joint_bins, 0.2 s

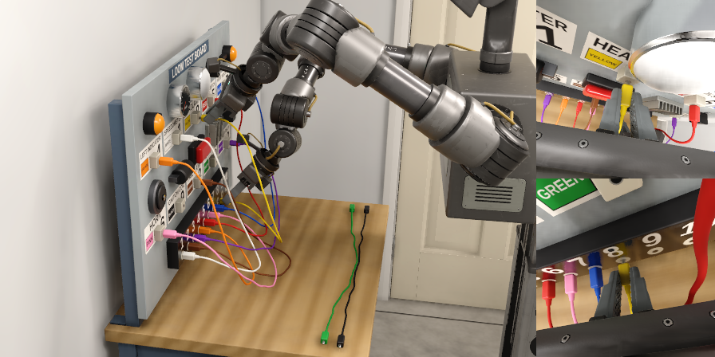R joints 101 14 -126 100 -43 -36 -4, 648 -101 99, 67 11 -73, -3 -98 -17, 13. L joints 126 9 -115 94 -48 -7 4, 661 8 353, 66 -27 -70, -3 -94 34, 13. Torso joints 735. Base. Camera 255 1610 890, 16 -91 -39, -99 -17 0

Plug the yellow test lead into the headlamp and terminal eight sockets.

125 127 128 111 136 138 115 0 122 125 126 110 132 135 117 0 128 127 128 128
